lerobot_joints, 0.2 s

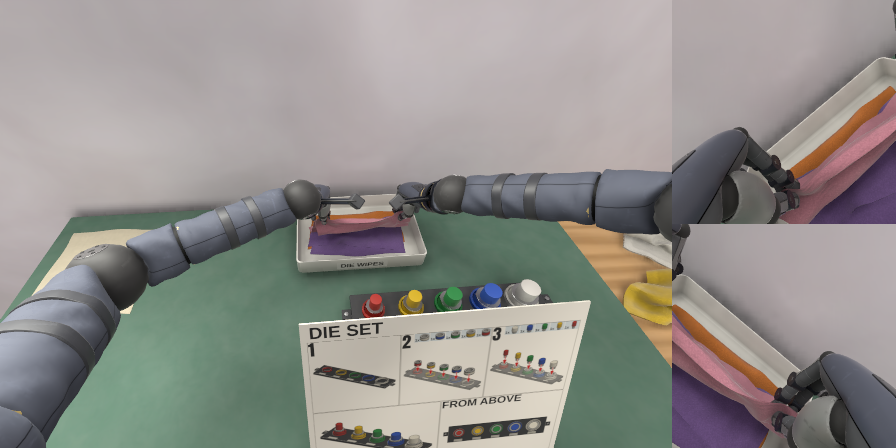R joints 89 36 -120 83 46 -28 71, 662 -168 98, 9 8 -99, 97 22 11, 0, tips 15 45 122, 23 55 125, 4 54 125, -13 48 122, -28 50 110. L joints 61 19 -77 80 26 -62 65, 655 30 100, 11 -6 -99, -99 6 -11, 0, tips 15 -40 125, 23 -52 126, 8 -51 126, -13 -47 122, -27 -49 109. Torso joints 802. Base. Head 0 48. Camera 129 0 662, 67 0 -74, 0 -100 0
{"right_j1.pos": 88.7, "right_j2.pos": 35.5, "right_j3.pos": -119.8, "right_j4.pos": 82.9, "right_j5.pos": 46.0, "right_j6.pos": -28.3, "right_j7.pos": 71.2, "right_grip.pos": 0, "right_thumb_x.pos": 15.3, "right_thumb_y.pos": 44.6, "right_thumb_z.pos": 122.1, "right_index_x.pos": 23.2, "right_index_y.pos": 54.9, "right_index_z.pos": 125.4, "right_middle_x.pos": 4.0, "right_middle_y.pos": 53.9, "right_middle_z.pos": 125.1, "right_ring_x.pos": -12.8, "right_ring_y.pos": 48.1, "right_ring_z.pos": 122.0, "right_little_x.pos": -27.6, "right_little_y.pos": 50.0, "right_little_z.pos": 109.6, "left_j1.pos": 61.0, "left_j2.pos": 19.3, "left_j3.pos": -76.8, "left_j4.pos": 79.5, "left_j5.pos": 25.9, "left_j6.pos": -62.0, "left_j7.pos": 64.9, "left_grip.pos": 0, "left_thumb_x.pos": 15.3, "left_thumb_y.pos": -39.8, "left_thumb_z.pos": 125.2, "left_index_x.pos": 22.5, "left_index_y.pos": -51.9, "left_index_z.pos": 126.2, "left_middle_x.pos": 7.8, "left_middle_y.pos": -51.4, "left_middle_z.pos": 126.3, "left_ring_x.pos": -12.9, "left_ring_y.pos": -47.1, "left_ring_z.pos": 121.5, "left_little_x.pos": -27.5, "left_little_y.pos": -48.9, "left_little_z.pos": 109.3, "t1.pos": 801.9, "forward.pos": 0.0, "left.pos": 0.0, "turn_left.pos": 0.0, "pan.pos": 0.0, "tilt.pos": 48.1}

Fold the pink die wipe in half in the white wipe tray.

{"right_j1.pos": 88.3, "right_j2.pos": 35.7, "right_j3.pos": -119.7, "right_j4.pos": 83.0, "right_j5.pos": 45.4, "right_j6.pos": -28.4, "right_j7.pos": 71.5, "right_grip.pos": 0, "right_thumb_x.pos": 19.6, "right_thumb_y.pos": 74.9, "right_thumb_z.pos": 104.1, "right_index_x.pos": 19.1, "right_index_y.pos": 33.9, "right_index_z.pos": 115.2, "right_middle_x.pos": 4.8, "right_middle_y.pos": 43.1, "right_middle_z.pos": 119.9, "right_ring_x.pos": -12.8, "right_ring_y.pos": 48.0, "right_ring_z.pos": 122.0, "right_little_x.pos": -27.5, "right_little_y.pos": 49.9, "right_little_z.pos": 109.6, "left_j1.pos": 60.7, "left_j2.pos": 19.4, "left_j3.pos": -76.9, "left_j4.pos": 79.7, "left_j5.pos": 25.6, "left_j6.pos": -62.0, "left_j7.pos": 65.1, "left_grip.pos": 0, "left_thumb_x.pos": 20.6, "left_thumb_y.pos": -80.5, "left_thumb_z.pos": 102.4, "left_index_x.pos": 18.3, "left_index_y.pos": -28.6, "left_index_z.pos": 115.2, "left_middle_x.pos": 5.1, "left_middle_y.pos": -39.2, "left_middle_z.pos": 119.6, "left_ring_x.pos": -12.6, "left_ring_y.pos": -47.3, "left_ring_z.pos": 122.0, "left_little_x.pos": -27.1, "left_little_y.pos": -48.8, "left_little_z.pos": 109.2, "t1.pos": 801.9, "forward.pos": 0.0, "left.pos": 0.0, "turn_left.pos": 0.0, "pan.pos": 0.0, "tilt.pos": 48.1}
